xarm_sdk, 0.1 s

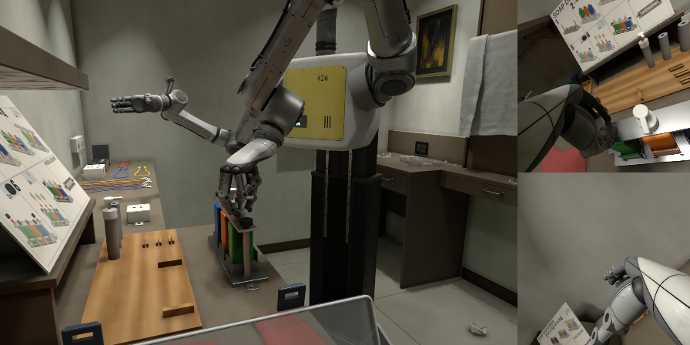R 410 -561 375, 76 65 -3, 65 -76 -9, 104, tips 9 -10 133, 25 112 135, 7 113 135, -11 113 131. L 538 89 148, 2 3 -100, -98 20 -1, 21, tips 16 -33 133, 26 -71 135, 5 -68 135, -11 -47 60. Base. Camera 1032 573 361, -74 -65 -20, -66 75 -1
right.set_servo_cartesian([409.7, -561.5, 375.1, -110.8, -84.6, -28.7])
right.set_gripper_position(850)
right.move_thumb(8.8, -10.0, 133.1)
right.move_index(24.9, 112.2, 134.9)
right.move_middle(6.5, 112.7, 135.3)
right.move_ring(-11.4, 113.1, 131.3)
left.set_servo_cartesian([538.0, 89.4, 147.7, -179.2, 1.8, -101.2])
left.set_gripper_position(169)
left.move_thumb(15.7, -32.7, 133.4)
left.move_index(26.1, -70.7, 135.1)
left.move_middle(5.0, -68.4, 134.9)
left.move_ring(-10.8, -46.9, 60.1)
base.move(0.0, 0.0, 0.0)

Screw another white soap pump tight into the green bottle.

right.set_servo_cartesian([410.3, -560.7, 375.2, -111.8, -84.7, -27.6])
left.set_servo_cartesian([537.5, 87.8, 146.7, -180.0, 0.1, -103.0])
left.set_gripper_position(49)
left.move_thumb(13.7, -66.7, 118.4)
left.move_index(23.2, -51.0, 128.4)
left.move_middle(6.4, -53.0, 127.8)
left.move_ring(-10.8, -47.0, 60.1)
base.move(0.1, 0.2, 0.0)
